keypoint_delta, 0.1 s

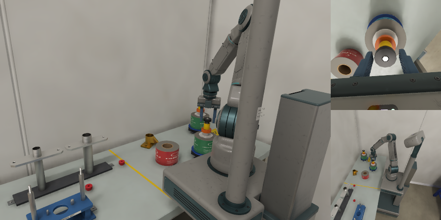R 234 449 1165, 1 100 0, 96 -1 -27, 52. Base. Camera 654, 1 33 94, 100 -4 0

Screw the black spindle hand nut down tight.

R500500500528500492472500507 B500500500
